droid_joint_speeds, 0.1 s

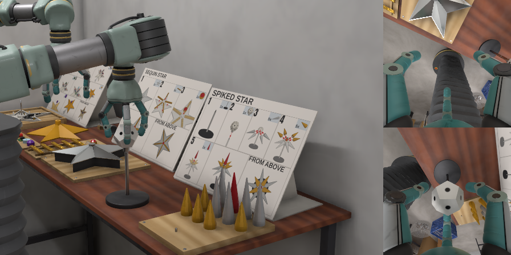R joints 102 23 -104 94 -109 96 -77, 516 -87 174, 0 0 -100, 45 -89 0, 82, tips 0 -49 147, 42 24 146, -42 24 147. L joints 104 35 -92 102 -116 115 -15, 488 160 252, 0 0 -100, 71 -70 0, 113, tips 0 65 146, 56 -32 147, -56 -32 147. Torso joints 382. Base. Camera -465 -1342 595, 68 69 -25, 72 -70 0

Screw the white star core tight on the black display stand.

[0.10, 0.00, -0.12, 0.03, 0.05, -0.12, -2.13, 0.42, 0.000, 0.000, 0.000, 0.000, 0.000, 0.000, 0.000, 0.000, 0.000, 0.00, 0.00, 0.00, 0.00, 0.00, 0.00, 0.00, 0.20, 0.000, 0.000, 0.000, 0.000, 0.000, 0.000, 0.000, 0.000, 0.000, 0.000, 0.000, 0.000, 0.00]
